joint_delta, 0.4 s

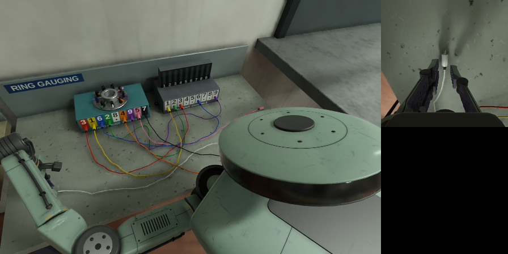R joints -73 106 83 79 -105 -99 -59, 713 306 48, 0 1 -100, 77 -63 -1, 23. Torso joints 583. Base. Camera 168 288 792, 34 -55 -76, -80 -60 8

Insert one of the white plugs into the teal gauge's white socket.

R495477509520519517496477 B500500500
